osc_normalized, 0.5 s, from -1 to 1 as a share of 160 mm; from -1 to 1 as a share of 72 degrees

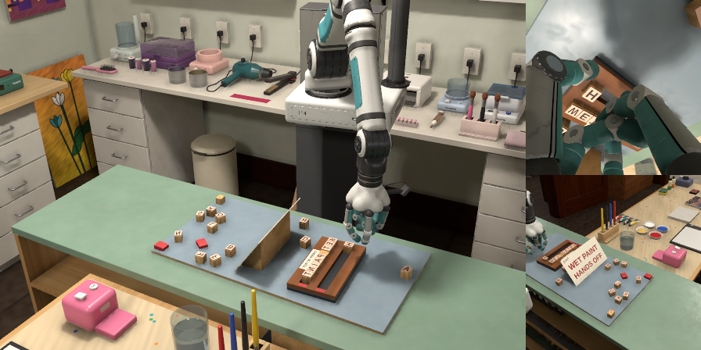R 525 233 82, 5 -3 -100, 95 -30 6, 30, tips 0 -37 146, -14 4 119, 10 13 147, -10 13 147, 20 7 92. Base. Camera 1795 496 927, -82 -34 -46, -37 93 -4

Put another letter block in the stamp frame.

[0.044, 0.192, -0.001, 0.000, 0.018, 0.666, 0.62, 0.000, 0.000, 0.000, 0.000, 0.000, 0.000, 0.000, 0.000, 0.000, 0.000, 0.000, 0.000, 0.000, 0.000, 0.000, 0.000, 0.000, 0.000]
